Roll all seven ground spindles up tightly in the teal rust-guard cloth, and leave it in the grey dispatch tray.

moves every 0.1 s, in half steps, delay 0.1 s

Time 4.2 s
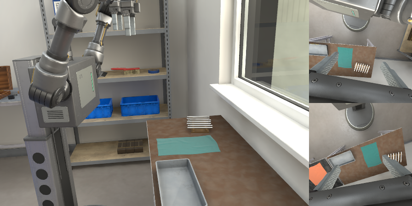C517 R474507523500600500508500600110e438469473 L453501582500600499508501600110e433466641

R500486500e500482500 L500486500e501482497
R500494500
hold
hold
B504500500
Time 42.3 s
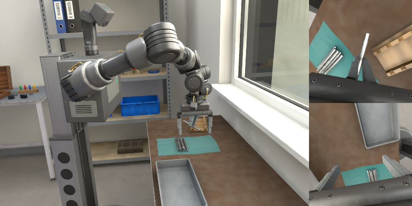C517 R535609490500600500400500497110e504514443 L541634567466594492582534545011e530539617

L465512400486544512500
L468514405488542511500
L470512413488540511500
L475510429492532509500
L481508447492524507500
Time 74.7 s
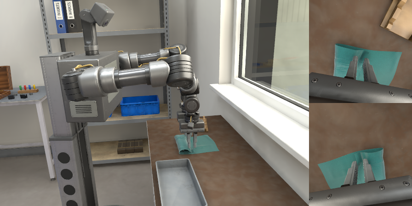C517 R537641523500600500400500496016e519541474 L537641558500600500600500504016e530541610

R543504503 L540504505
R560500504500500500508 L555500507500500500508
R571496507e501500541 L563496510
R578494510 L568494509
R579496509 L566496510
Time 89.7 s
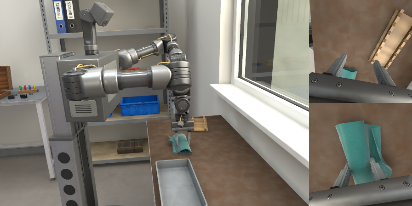C517 R527646540501600500400501496047e519547487 L530621592500600500600500504070e521527646

R499502498498500520490
R499498498497500527500
R499498498498500529500
hold
R498500501499500503500
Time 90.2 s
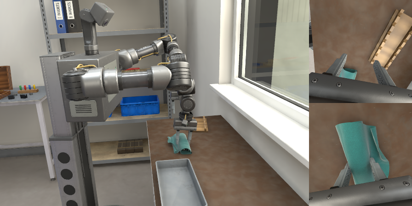C517 R527645540483599499401483496047e519548490 L531621592500600500600500504070e521527646

R499502498501500486500
R500502500500500472500
R499500498501500465500
R500498500501500462500
R500496500501500462500e499484503
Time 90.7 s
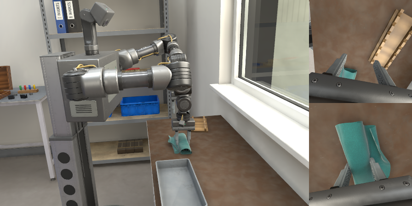C517 R527645540503600500400503496046e519547487 L531621592500600500600500504070e521527646

R500496500501500462500
R498498501503500468500
R500504500502498476490
R500508500500498488490
R500508500500500496490
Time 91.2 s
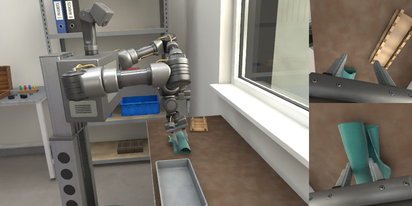C517 R527643540531595502405531496034e519545490 L530621592500600500600500504070e521527646

R497510499499500503490
R497506499499500503490
R499510498499500503490
R502510499499500503490
R502510499499500503490
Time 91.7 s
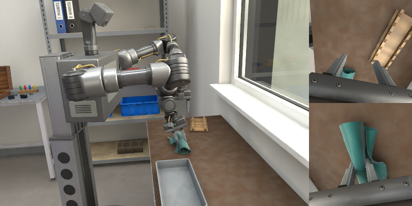C517 R527643540532595502406532496024e519545490 L530621592500600500600500504070e521527646

R502510499499500503490
R502510499499500503490
hold
hold
R502508499500500507504
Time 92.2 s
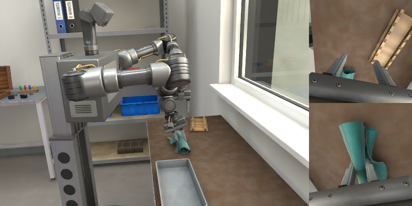C517 R527643540532595501405532496024e519545490 L530621592500600500600500504070e521527646

R502504499499500514500
R502498499500500523500
R501490497498500529500
R501478497499500531500
R501464497499500526500
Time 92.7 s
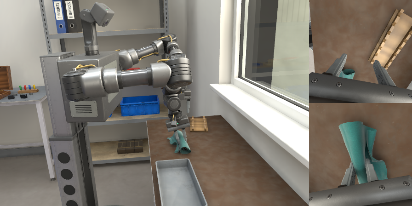C517 R527642540515599501401516496023e519544486 L531621592500600500600500504070e521527646

R499450491499500522504
R497438488499500514500e495452484
R497426474501500509500
R497424463500500504504
R497434444
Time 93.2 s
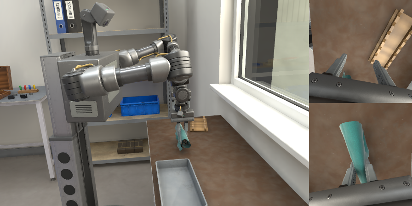C517 R527629536500600501400500496022e518533479 L531621592500600500600500504070e521527646

R497444428
R496454410
R496462401500498500500e478470406
R494476397e475478408
R496484394e469482407
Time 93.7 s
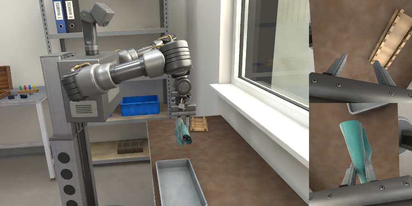C517 R526618516500600501400500495022e513525457 L531621592500600500600500504070e521527646

R495492392e464492403
R495494392e460496407
R494494390497498499500e456498408
R494494390e452500412
R493496393e449502416
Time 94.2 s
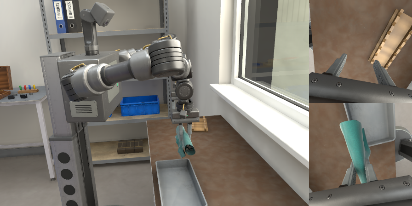C517 R525617488500600500400501494022e503525433 L531621592500600500600500504070e521527646

R495496396e446500423
R495500404500500500500e447506429
R496502412e452510440
R495506420e456506452
R497506430
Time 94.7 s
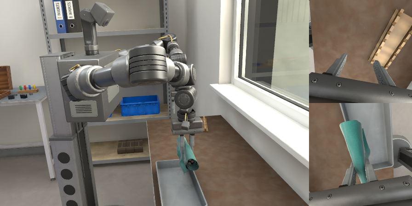C517 R524618463500600500400500494022e490527415 L531621592500600500600500504070e521527646

R498502445
R499500459
R498498480
R499496494
R499492503500498500500
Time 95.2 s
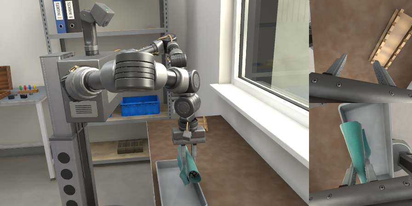C517 R524620452500600500400500494022e485529410 L531621591500600501600500504070e521527646

hold
R498494501
hold
hold
hold
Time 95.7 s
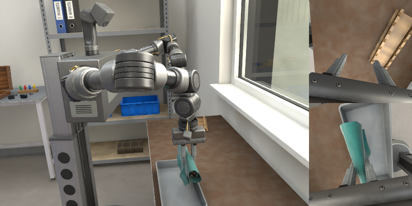C517 R524620452500600501400500493022e484529410 L531621592500600500600500504070e521527646

R497500502499500491500
R495508503500500484500
R489520502501500474500
R488526500503500468500
R486532499502500464500
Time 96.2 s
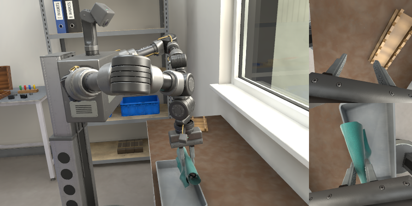C517 R523624452514599501401514493022e479533405 L531621592500600500600500504070e521527646

R487534501503502466500
R480534502503502473500
R475532501502500483500
R469526499500500496500
R467520498499500510500e503504501
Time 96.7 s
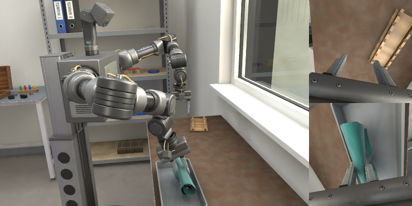C517 R518634452536593502407536494022e471544398 L531621592500600500600500504070e521527646

R469512499499500522500e519486512
R474510499497498532500
R477508500498500536500
R484502500497500534500
R488500500497500527500
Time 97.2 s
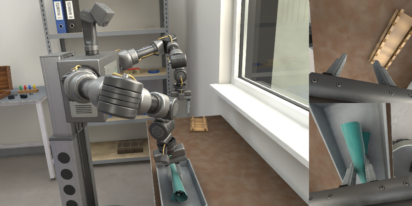C517 R511638451513599501401513494021e478541403 L531621592500600500600500504070e521527646

R493498500499500522500
R496496500500500512500
hold
hold
R498494501
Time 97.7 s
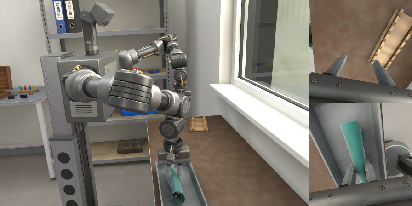C517 R510638451501600500400501493021e482540406 L531621592500600500600500504070e521527646

hold
R498494501498500501500
hold
R498498501
R496502500
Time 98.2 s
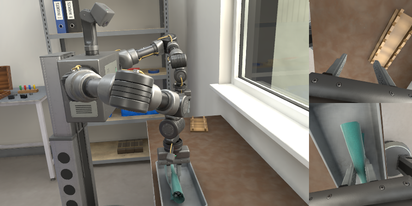C517 R510639451500600500400500493021e482540406 L531621592500600500600500504070e521527646

R496504500
R496506500
R498506501
R500494500
hold
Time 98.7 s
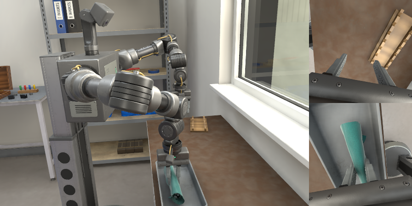C517 R509640451500600500400500493021e482541406 L531621592500600500600500504070e521527646

hold
hold
hold
hold
R498502501500500500510
R498506501500500500512
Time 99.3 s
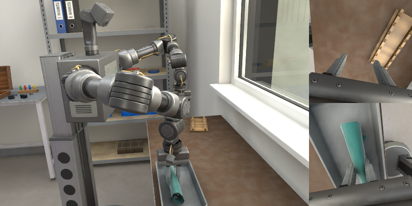C517 R510640451500600500400500493021e482541406 L531621592500600500600500504070e521527646

R498508501
R500510500500500500509
R502510499
R500510500500500500506
R500510500
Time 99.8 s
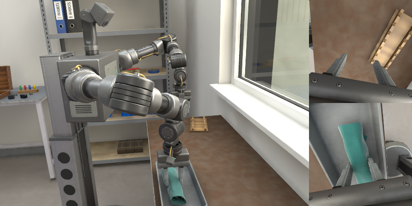C517 R510642451500600500400500493045e482543406 L531621592500600500600500504070e521527646

R498508501500500500506
R498506501
R498504501
R500502500
hold
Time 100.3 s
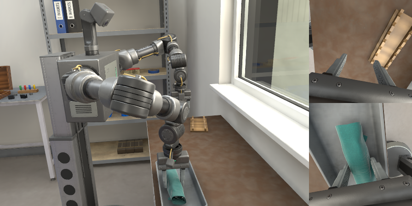C517 R510644451500600500400500493051e483544406 L531621592500600500600500504070e521527646

hold
R500490500500500500504
R503480501500500500510
R503462501
R504446500500500500507
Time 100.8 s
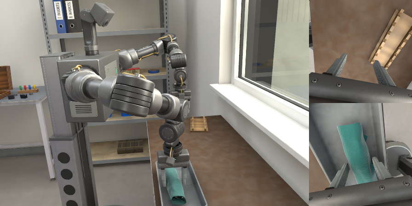C517 R510640451500600500400500493061e482542406 L531621592500600500600500504070e521527646

R503428501
R500416500500500500508e483444498
R498404501
R498398501500500500504
R496408500e477434504
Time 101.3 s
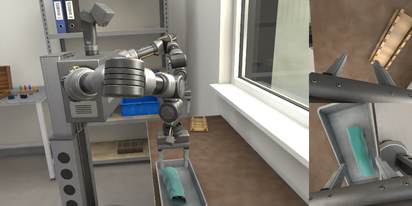C517 R510618451501600500400501493080e477528405 L531621592500600500600500504070e521527646

R495432499e482440508
R497462499
R500486500
hold
hold
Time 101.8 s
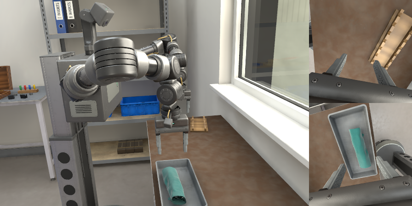C517 R510608451500600500400500493080e474520405 L531621592500600500600500504070e521527646

hold
hold
hold
hold
hold
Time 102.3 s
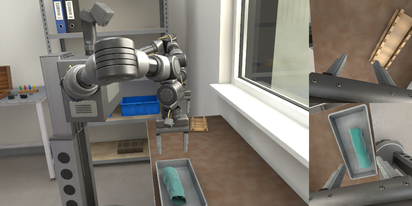C517 R510609451500600500400500493080e474520405 L531621592500600500600500504070e521527646

hold
hold
hold
hold
hold
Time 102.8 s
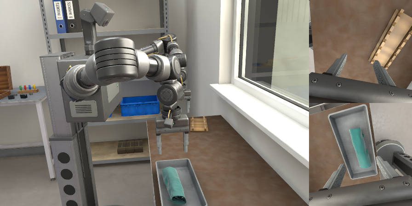C517 R510609451500600500400500493080e474520405 L531621592500600500600500504070e521527646

done
